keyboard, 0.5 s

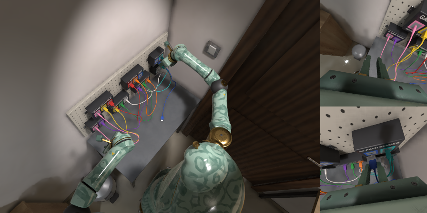R 116 964 808, -41 86 30, 62 2 78, 20. L -159 952 256, -45 87 21, 44 0 90, 19. Base. Camera 2103, 10 89 45, 99 -11 0

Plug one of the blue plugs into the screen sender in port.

R> a10 f1 w8 x20
